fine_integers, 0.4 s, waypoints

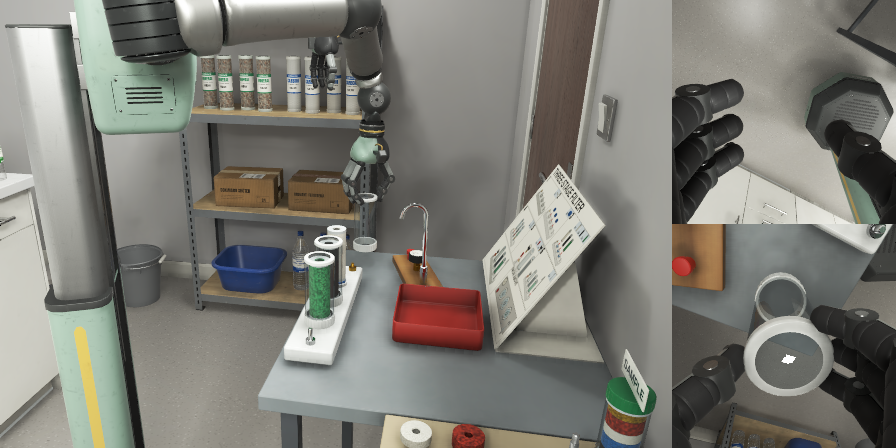R 520 104 1032, -5 -1 -100, -100 -6 5, 49, tips 0 -31 144, 23 25 145, 0 35 147, -23 28 146. L 524 549 1253, 0 -1 -100, 11 -99 1, 52, tips 0 36 145, 23 -33 147, 0 -34 146, -23 -34 146. Base. Camera 125 -1115 1429, 24 91 -34, 97 -25 0
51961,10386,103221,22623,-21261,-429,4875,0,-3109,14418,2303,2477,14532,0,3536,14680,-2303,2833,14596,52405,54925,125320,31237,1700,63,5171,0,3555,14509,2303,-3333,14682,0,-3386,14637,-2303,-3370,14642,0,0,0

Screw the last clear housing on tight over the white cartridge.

51195,9571,111462,28490,-11934,-159,3418,0,-637,13612,2303,1590,14318,0,1330,14184,-2303,1525,14299,52359,54921,125337,31234,1702,67,5190,0,3607,14511,2303,-3366,14687,0,-3416,14615,-2303,-3345,14650,9,0,0
